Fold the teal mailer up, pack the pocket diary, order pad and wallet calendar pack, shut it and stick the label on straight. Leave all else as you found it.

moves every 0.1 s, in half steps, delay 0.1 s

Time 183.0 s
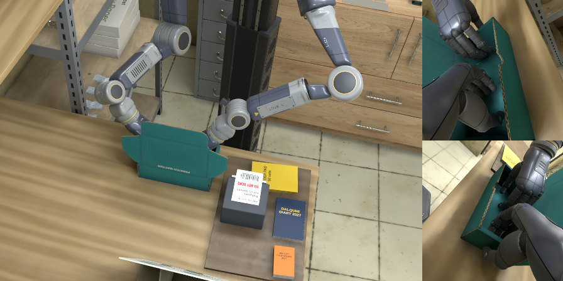C547 R474816534499600493596499473024t515529623i521567625m504568624r488570621l472569610e487763604 L507820525500599490600501505039t513481624i520426624m504427625r488425622l473424609e604736528

Rt502516496i499491498m500496499l500497500
Rt502517495
Rt502518495i500492498m500497500r500499500l500498500
Ri500491497
R502502500t502520493i500490497m500496499r500498500
Rt502522493i500488497m500495499l500498499
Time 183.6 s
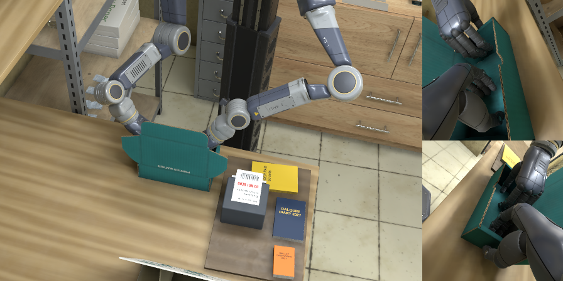C547 R473816534499600493596499473020t515530623i521565625m504566624r488569621l472565610e487763604 L507820525500599490600501506039t513481624i520427624m504427625r488425622l473424609e604736528

R500502500t503523492m500494498
R498502500t503524492i499487496r500498500l500499500
R496502501t503526490i499485495m501492497l500499500
R496500501t503526490i499485495r500498500
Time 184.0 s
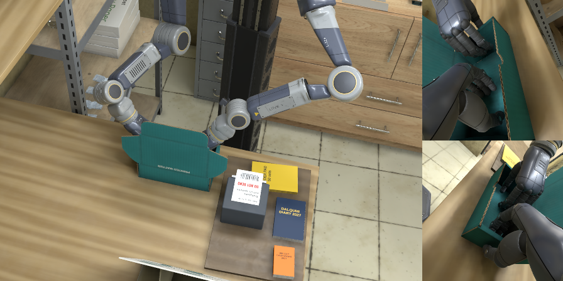C547 R473816535500600493596499474018t515532623i521564625m504565624r488566621l472564609e487763604 L507820525500599490600501505039t513481624i520426624m504427625r488425622l473424609e604736528

R496500501t503527490i499483495m501491497r500498500l500498500
R496498501t503527489i499483494r500498500
R496498501t503528488i499481493m500490496r500497500
R496498501t503529488i500479493m500488496l500498500
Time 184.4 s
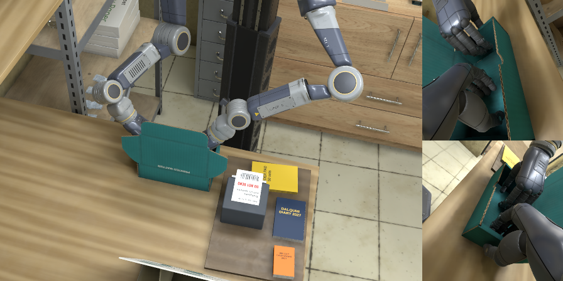C547 R472816535500600493596498474015t515534623i520564625m505565624r488565621l472562609e487763604 L507820525499599490600501505039t513480624i520426625m504427625r488425622l473424609e604736528

Rt504529487i500480493m500488496r500496499
hold
Rt504527487i499486495m500494499r500497499l500498500
hold
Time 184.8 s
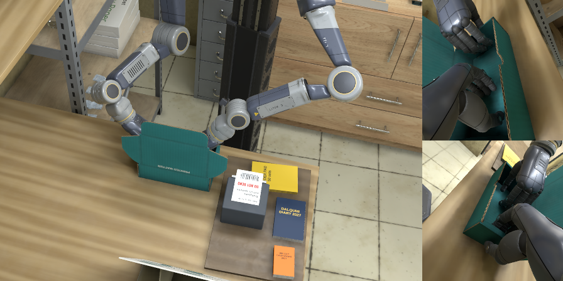C547 R471816535500600493596499473004t516538622i521557624m504558623r488561620l472560609e486763604 L507820525500599490600501505039t513481624i520427624m504427625r488425622l473424609e604736528

Rt504528487m500494498r500499500l501497500
Rt504529486i500484494m500492497r500499500
hold
hold
hold
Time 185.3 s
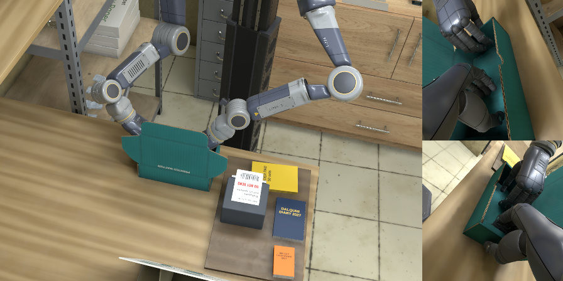C547 R471816535499600493596499474004t516538623i523556625m504557624r488560620l472559610e486763604 L507820525500599490600501505039t513481624i520427624m504427625r488425622l473424609e604736528

R504502499501500506500
R504506499503500510500
R504510499504500512500
R504514499504500514500t503530485m501492496r500499500l500498499
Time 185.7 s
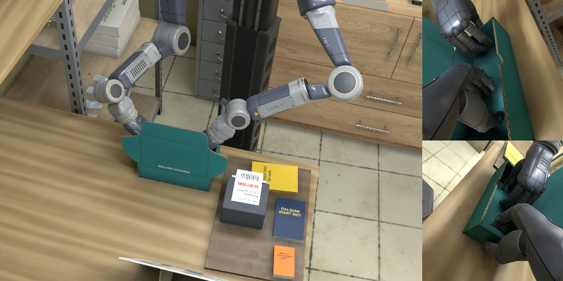C547 R471816535494600495596505474004t516538623i523556625m504557624r488560620l473558609e487763604 L507820525500599490600501505039t513481624i520426625m504427625r488425622l473424609e604736528

R504518499504500514500
R504522499503500510500
R502522500503500506500t504532484i497485493m500493498r500499500
R502520502
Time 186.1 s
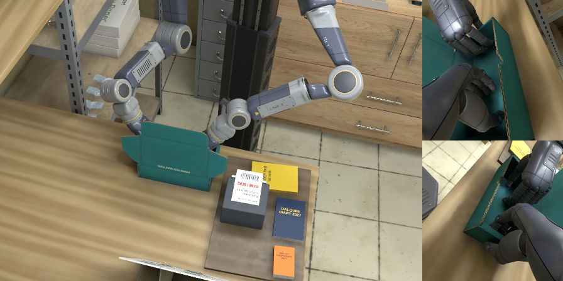C547 R472817535486599496596512473004t516538623i522556624m505557623r488559620l473557609e488764605 L507820525499599489600501506038t513480624i520426625m504427625r488425622l473424609e604736528

hold
hold
Rt503525489i500488495m500495498r500499500
R500518500502500498500t501509497i500496498m500498499
R500518500501500496500t500499500i500501500m500501500r500501500l500501500
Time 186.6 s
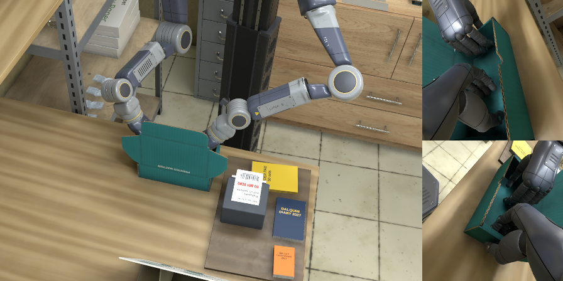C547 R472817535487599496596512474004t515537623i520556624m504557623r488558620l472557609e488764605 L507820525499599489600501506038t513480624i520426625m504427625r488425622l473424609e604737528

R500516500501500494500t500498500i500502500m500502500r500503500l500503500
R498508498499500492500t500498499i500504500m500504500r500505500l500504500
R498500500497500492500t500497499i500504500m500505500r500505500l500505500
R498496500497500494500t500493500i500509501m500507501r500506501l500509500e503496494
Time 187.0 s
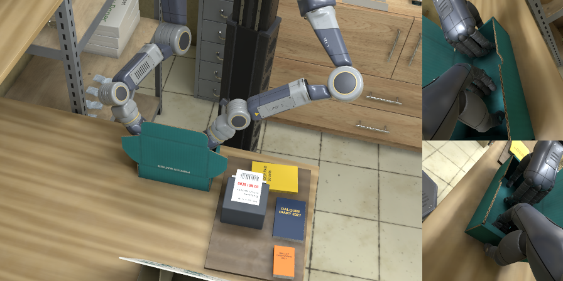C547 R472818535492600495596507474012t515534623i520559624m504561624r488563620l472561609e487764605 L507820525500599490600501506039t513480624i520426625m504427625r488425622l473424609e604736528

R500496500499500494500t500493501i500507501r500504501
R502494498499500494500i501505501l500506500
R500494498499500494500t500498501m500502501
R500492500499500494500
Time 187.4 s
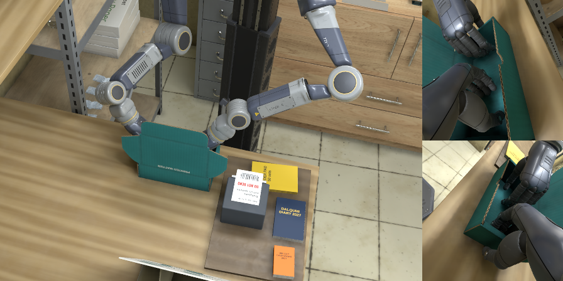C547 R472817535496600494596502474024t515527624i521566625m504566625r488566621l472569609e488763604 L507820525500599490600501505039t513480624i520426625m504427625r488425622l473424609e604736528

R502490500499500494500
R502476500r500501500
R500460500500500498500
R500448500
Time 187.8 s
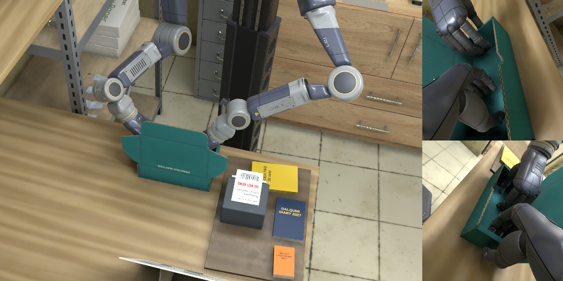C547 R473811535499600494596499474025t515527624i521567625m504567625r488567621l472569609e488763603 L507820525500599490600501505039t513480624i520426625m504427625r488425622l473424609e604736528

R496446501
R486462504501500506500
R476480505503500510500
R477498507503500508500
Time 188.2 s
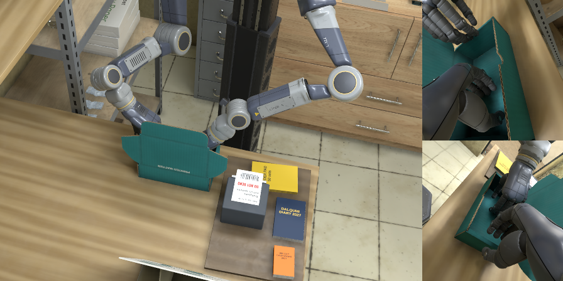C547 R470803535495600495596503474025t515527624i521567625m504567625r488567621l472569609e487762602 L507820525500599490600501505039t513480624i520426625m504427625r488425622l473424609e604736528

R484512504501500506500
R492518501
R494522501
R494528501
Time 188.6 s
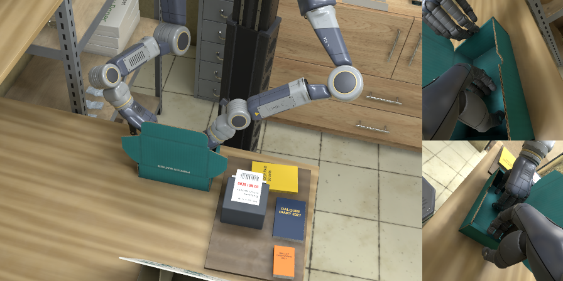C547 R468804536493600494596505474024t515527624i521566625m504565623r488567621l472569609e487763602 L507820525499599490600501506038t513480624i520426625m504427625r488425622l473424609e604736528

R492532503m500503502
R492530503m500504504 Lt502496500
Ri500502501m500505504 Li501504500
R490528503m500506505
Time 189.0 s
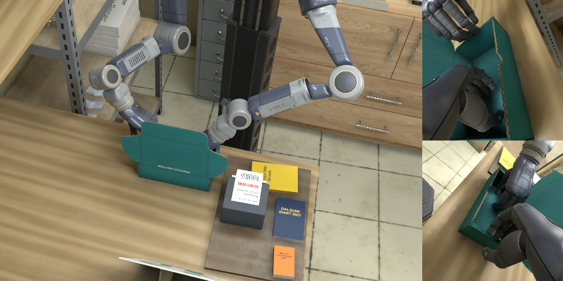C547 R468805536494600493597504474022t515527624i521565624m504563622r488567621l472569609e486763603 L508820525499599489600502506038t513479623i520425625m504427625r488425622l473424609e604736529

Rm500507505 Lt502497500
Ri500503502m500508506
Li501503500
Ri500504502m500509507
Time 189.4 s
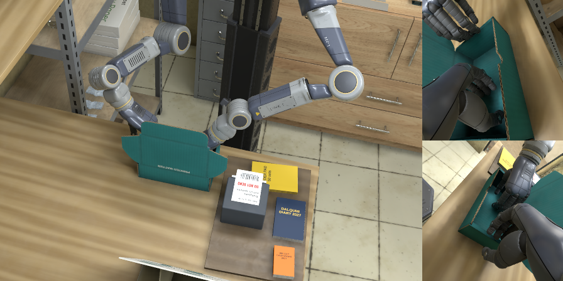C547 R468805536494600493597504474023t515527624i521566626m504564623r488567621l472569609e486763603 L508820525499599489600502506038t513479623i520425625m504427625r488425622l473424609e604737529

Rm499510507
Ri499500500m499511507 L504524499t502496500i501504500
R490522503i499499499m499512507 L504510499t502498500i501502500m500499500r500499500l500499500
R490514503i500498499m499513508 L504488499t502502501i501500501m500497501r500498500l500498500e505486491
R490500503i501497499m499513508 L502452500t501506501i501499501m500496501r500497500l500497500e512470484
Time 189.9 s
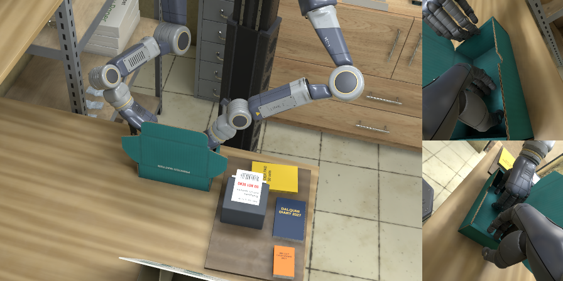C547 R468804536494600493597504474025t515527624i520569626m504564624r488567621l472569609e486763603 L508819525500599490600501505036t514477623i520425625m504427625r488425622l473423609e605736528

R494486503i501497499m499513507 L500420498500498498500e518462484
R497478504502506502500m499511504 L510414499500492500500i500498500m500498500e529468494
R497472506500512500500m499504500 L526424499500482502500e544486514
R495474511496520499500i500501500m500493496 L550444494501464504500e563516548
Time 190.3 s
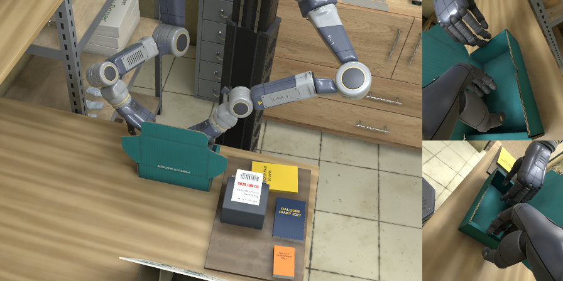C547 R466800536493600495596505471030t515527624i521566625m503577631r488567621l472569609e487763603 L510803524501599490599501510045t515483624i521423626m504423625r488422622l473421609e612730528

R492480513496528497500m501491495 L571462489501444506500e575542583
R486486516493538493500m501492496 L592472482501426506500e578558619
R482486516493546491500 L608474476503414508500e566558639
R478488517493550491500 L613476473503408508500e548548637
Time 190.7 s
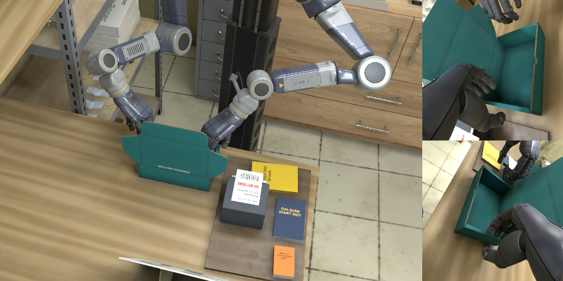C547 R464796538496600492586500448026t515527624i521567625m504568626r488567621l472569609e489765609 L527795520500600491584505554045t515483624i521423626m504423625r488422622l473421609e629741553

R478488517493550491500 L613478469503406506500e530526605
R478488517493548491500 L608480460503406506500e520500548
R480488517495548491500 L602486448503404506500e509492505
R480490515494550489500 L594492429503404506500e481518496
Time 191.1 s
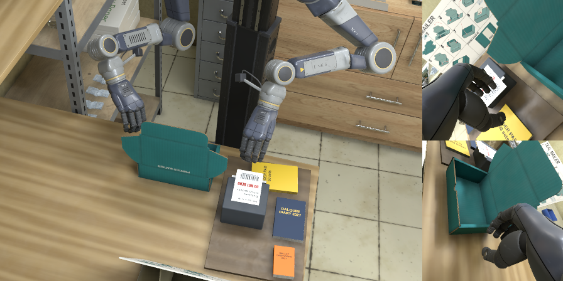C547 R460793542499599488560491420025t515527624i521567625m504567625r488567621l472569609e491768620 L552789512499600493527507596045t515483624i521423626m504423625r488422622l473421609e634742567

R480488515494550489500 L586496414502406504500e451548496
R480488517494548489500 L579500409502406504500e429558483
R480488519494546489500 L571502412502410504500
R484490516496540488500 L552504423502422502500
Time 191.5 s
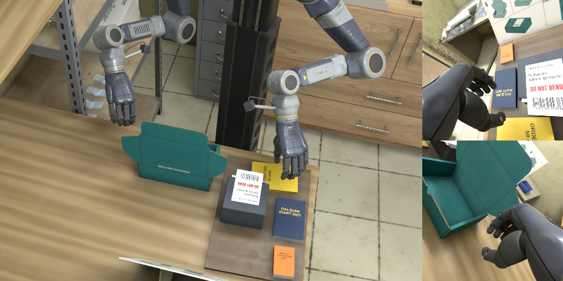C547 R455790544503599484525484404025t515527624i521567625m504567625r488567621l472569609e490769634 L571788493499600494456505590045t515483624i521423626m504423625r488422622l473421609e621753563

R487492512497532490500 L530506434502434502500
R493496509499522494500 L510520450500440502500
R497496506499512496500 L498536466500444502500
R497498504500506498500 L494558483502442502500
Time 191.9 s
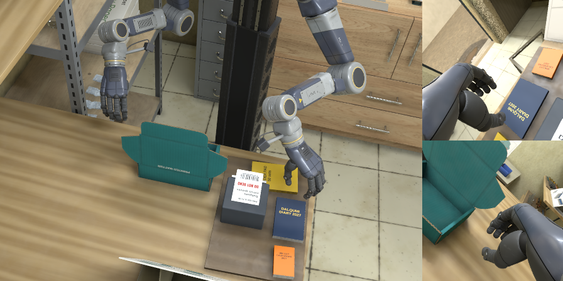C547 R453788546505598482503482402025t515527624i521567625m504567625r488567621l472569609e489769640 L576791480499600496418502557045t515483624i521423626m504423625r488422622l473421609e608754551

L495572495502440502500
L498560502500454500500
L501536504500472500500
L501516504500486500500
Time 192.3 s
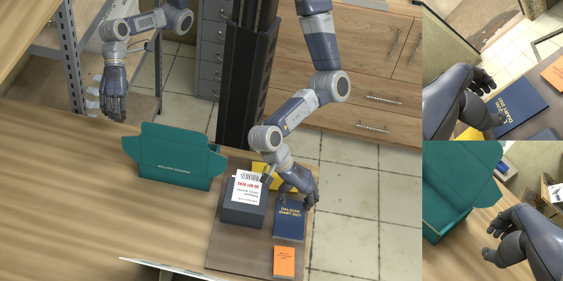C547 R453788546505598482501482402025t515527624i521567625m504567625r488567621l472569609e489769640 L576804478500600497402500522045t515483624i521423626m504423625r488422622l473421609e599755546

L500502502498496500500
Le505496495
hold
hold
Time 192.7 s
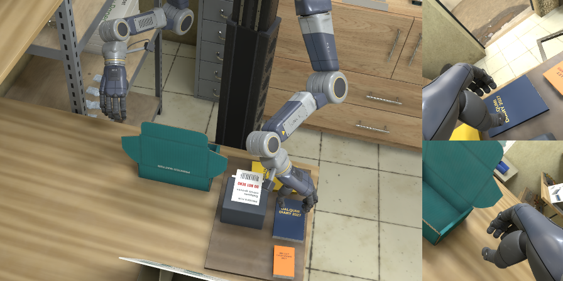C547 R453788547505598482501482402025t515527624i521567625m504567625r488567621l472569609e489769640 L576805478500600496402500518045t515483624i521423626m504423625r488422622l473421609e599755545

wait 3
R501498504
hold
R501500504
hold
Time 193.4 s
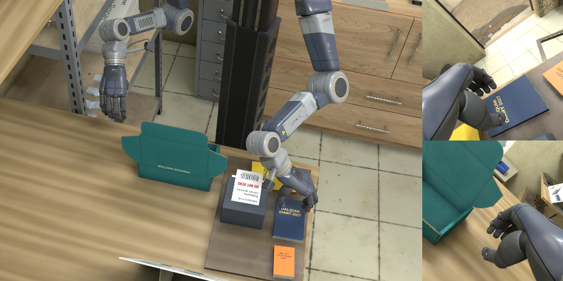C547 R453788547505598482501482402025t515527624i521567625m504567625r488567621l472569609e489769640 L576805478500600496402500518045t515483624i521423626m504423625r488422622l473421609e599755545

hold
Lt500501500i500499500
Lt500507501i501492501m500495501r500506498l500501500
Lt500517501i501485501m501486501r501523487l502516497
Lt500524499i502477499m502477500r502534467l505534483
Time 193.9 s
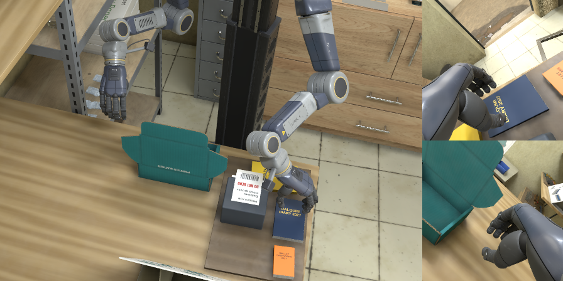C547 R453788547505598482501482402025t515527624i521567625m504567625r488567621l472569609e489769640 L576806478500600496402500518059t515490625i522415627m504417626r488431618l473425609e599755545

Lt500522498i502479498m502477499r502529453l506538461
Lm501484499r502515462l504523456
Lr501504481
Ll500499487
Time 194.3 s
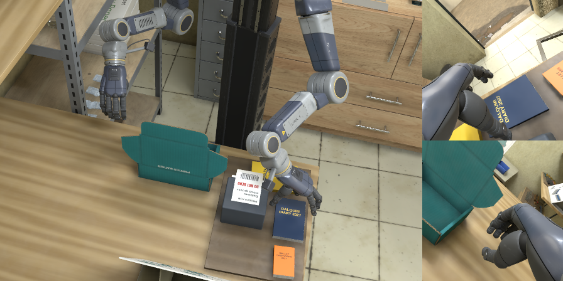C547 R453788547505598482501482402025t515527624i521567625m504567625r488567621l472569609e489769640 L576806478500600496402500518096t515511623i523394624m506394626r490460571l479462564e599755545

Lr500499495
Ll500500498
Ll500500499
Lr500500499
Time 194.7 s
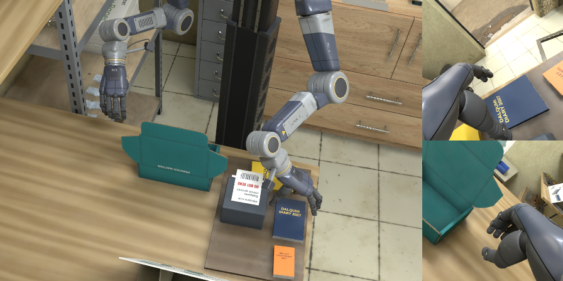C547 R453788547505598482501482402025t515527624i521567625m504567625r488567621l472569609e489769640 L576806478500600496402500518096t515512623i524394624m506394626r490460566l479461560e599755545

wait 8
L500518502
L500538502
L500542502
L500538502
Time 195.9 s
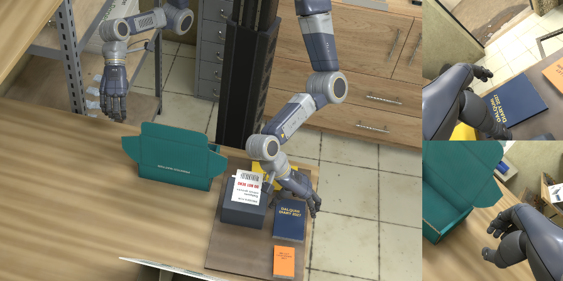C547 R453788547505598482501482402025t515527624i521567625m504567625r488567621l472569609e489769640 L576811478500600497402500518096t515512623i524394624m506394626r490460566l479461560e598756546

L500532502
L501526504
L501514504
hold
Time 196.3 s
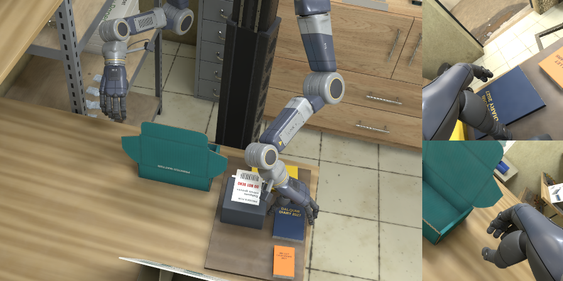C547 R453788547505598482501482402025t515527624i521567625m504567625r488567621l472569609e489769640 L576818478500600497402500518096t515512623i524394624m506394626r490460566l479461560e596757547

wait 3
L500498500
L498498500
hold
hold
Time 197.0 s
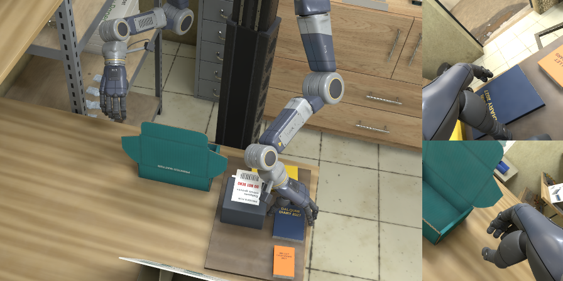C547 R453788547505598482501482402025t515527624i521567625m504567625r488567621l472569609e489769640 L576818478500600496402500518096t515512623i524394624m506394626r490460566l479461560e596756547

hold
Lt500492501i500506501m500503499
Lt500491501i500509501m500505499
Lt500492501i500508501m500505500
Lt500494500i500506500m500506500
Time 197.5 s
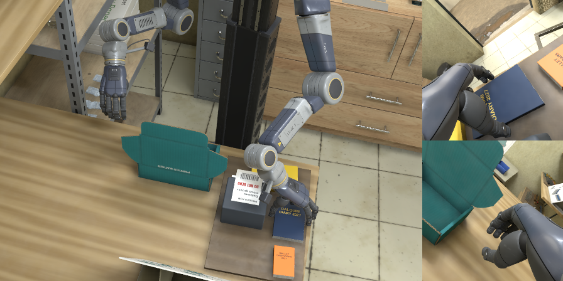C547 R453788547505598482501482402025t515527624i521567625m504567625r488567621l472569609e489769640 L576818478500600496402500518088t515504624i523403625m506398625r490460566l479461560e596756547

Lt500499500i500506500m500506500
Lm500506500
Li500500501m501506500
Lt500492501i500503501m500503501
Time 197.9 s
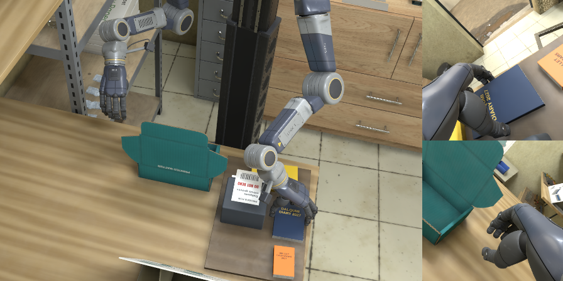C547 R453788547505598482501482402025t515527624i521567625m504567625r488567621l472569609e489769640 L576818478500600496402500518085t515504624i524406625m506403625r490460566l479461560e596756547

Lt501480502i500508501m500507501r500500498l500500498
Lt501470500i499515500m500513500r500500497
Lt502468499i499518500m500516499l501500497
Lt502471498i499519500r500500497
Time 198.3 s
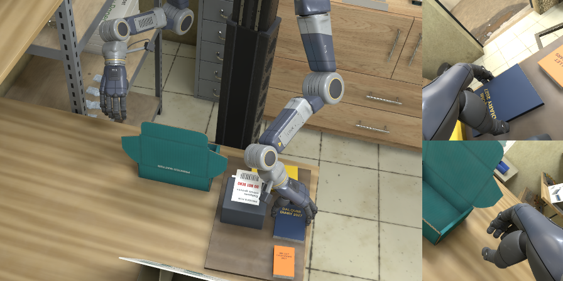C547 R453788547505598482501482402025t515527624i521567625m504567625r488567621l472569609e489769640 L576818478500600496402500518079t514499625i524405625m506404625r490460563l479461557e596756547

Lm500517499r500500497l501499497
Lr500500497
Lt502471499r500500497l500500498
L498498502m500516499r500500497l500500498
L498484502
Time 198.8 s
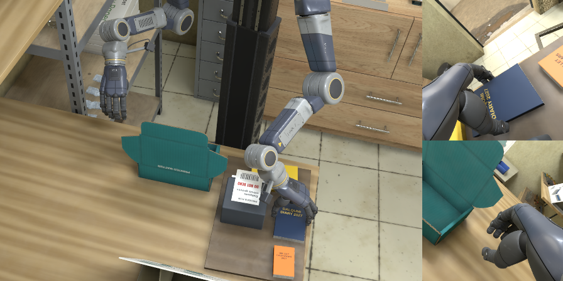C547 R453788547505598482501482402025t515527624i521567625m504567625r488567621l472569609e489769640 L576818478500600497402501518079t514499624i524406625m506405625r490460560l479460554e596756547

L498468502r500499497l500499498
L500452502500500500500e513492492
L500440502500504500500e517490492
L502430504500514500500t502469499m500514499r499499499l500499499e520492499
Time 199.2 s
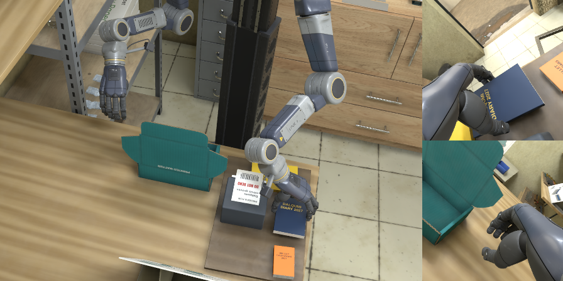C547 R453788547505598482501482402025t515527624i521567625m504567625r488567621l472569609e489769640 L575809478499600496402500520079t515500624i524406625m506406625r491459557l479459552e599755546

L503426508500522500500e527494505
L505444522500524500500
L505468538502524500500t503469499r500498499
L494486559502528500500
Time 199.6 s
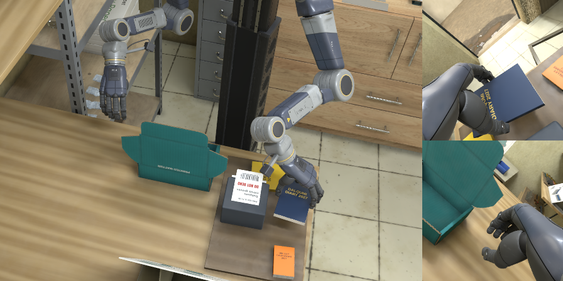C547 R453788547505598482501482402025t515527624i521567625m504567625r488567621l472569609e489769640 L576797482499600497407500537079t515500625i524406625m507406625r490458556l478458551e605756551

L478496579500534498500e519526570
L462498596500540498500e514524579
L449498603502544500500e514518577
L441498604502544500500e523506555
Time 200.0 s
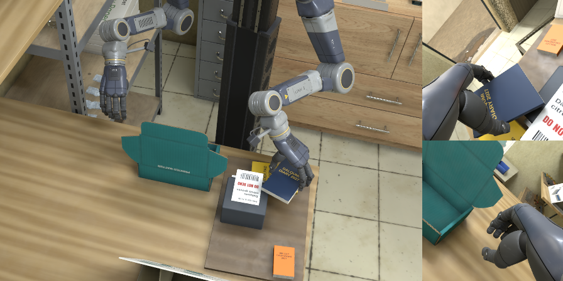C547 R453788547505598482501482402025t515527624i521567625m504567625r488567621l472569609e489769640 L569796502499600498422500563079t515500625i524406625m507406625r490457556l478458551e609761568

L436498599500546500500e533492524
L425500586502546500500
L413502572502548500500
L398502554502548500500
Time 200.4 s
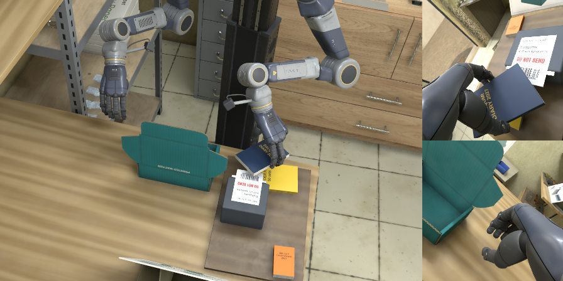C547 R453788547505598482501482402025t515527624i521567625m504567625r488567621l472569609e489769640 L552796521498600498449501586079t515500625i524406625m507406625r490457556l478458551e612760569

L390500538502546500500
L387500529502546502500
L388500523500544502500
L401500515498538502500e432524535
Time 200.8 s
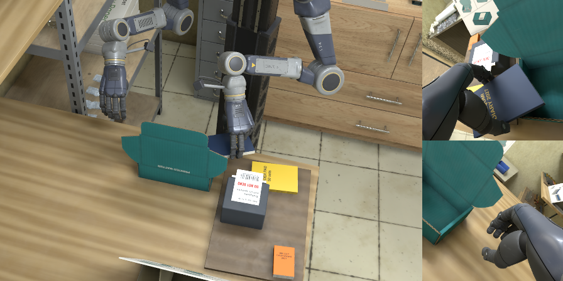C547 R453788547505598482501482402025t515527624i521567625m504567625r488567621l472569609e489769640 L527796528498600500482499598079t516500625i524406625m507406625r490457556l478458551e598766569

L418502509498532502500e442518536
L430506505498528502500e461506497
L427512497500530502500e472492441
L415516485500534502500e469480413
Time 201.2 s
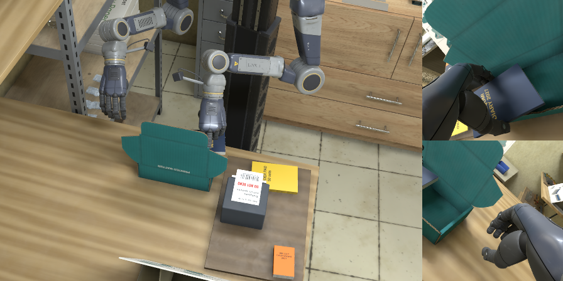C547 R453788547505598482501481402025t515527624i521567625m504567625r488567621l472569609e489769640 L509798529498600501506499600079t516500625i524406625m507406625r490457556l478458551e588767568

L425512483499528504500e469480429
L450506488499520504500
L475502495
hold
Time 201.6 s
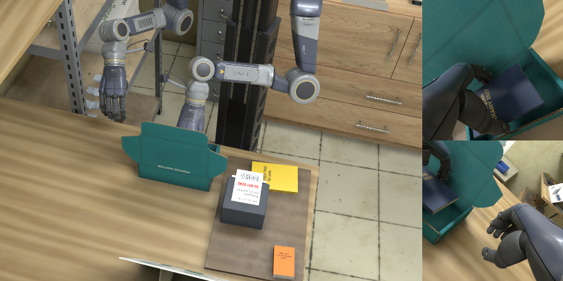C547 R452788547505598482501482402025t515527624i521567625m504567625r488567621l472569609e489769640 L497801526497600501522500598079t516500625i524406625m507406625r490457556l478458551e583764557

hold
L502498500
Lt501470499i498518501
L500506498
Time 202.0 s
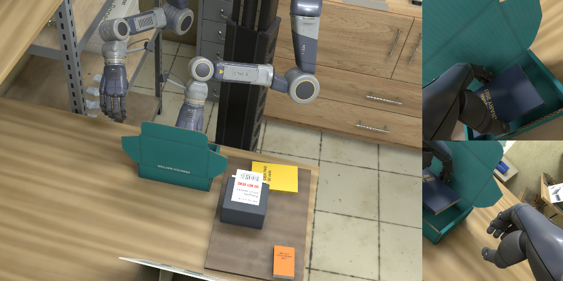C547 R453788547505598482501482402025t515527624i521567625m504567625r488567621l472569609e489769640 L497801526496600501522500598079t516500625i524406625m507406625r490457556l478458551e583764557

L499518496
L500530498
L502540500
L502544500
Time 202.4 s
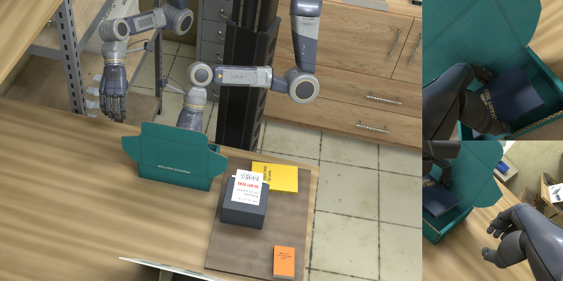C547 R453788547505598482501482402025t515527624i521567625m504567625r488567621l472569609e489769640 L497807525496600501522500598079t515500625i524406626m507406625r490457556l478458551e583764558

L502544502
L502540502
L502534502e500498498
L500526502e499498496
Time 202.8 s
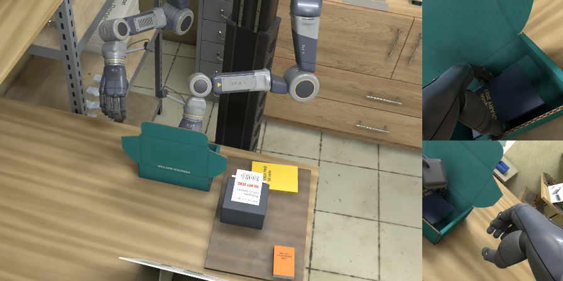C547 R453788547505598482501482402025t515527624i521567625m504567625r488567621l472569609e489769640 L497817526497600501522500598079t515500625i524406626m507406625r490457556l478458551e583765560

L500520502
L502512502
hold
hold
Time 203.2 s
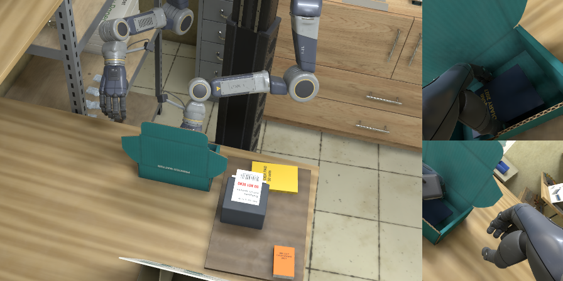C547 R453788547505598482501482402025t515527624i521567625m504567625r488567621l472569609e489769640 L497819525496600500522501598079t515500625i524407626m506406625r490457556l478458551e583765561

hold
Lt500480500i499512500m500509499
Lt500495500i500503500m500502500
Lt500501500i500499500m500499500
Lt500502500i500498500m500497500
Lt500503500i500497500m500496500
hold
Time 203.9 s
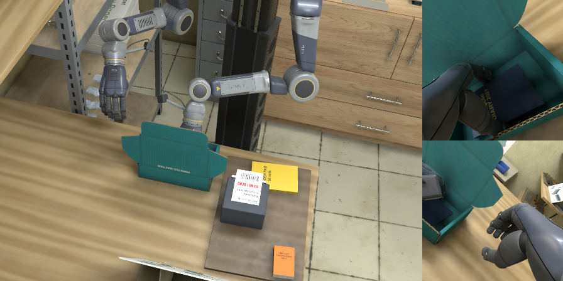C547 R453788547505598482501482402025t515527624i521567625m504567625r488567621l472569609e489769640 L497819525496600500522501598084t515503624i524404625m507404625r490457556l478458551e583765561

Lt500503500
Lm500498501
Lm500498501
Lt501503500m500497501
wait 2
L500498502
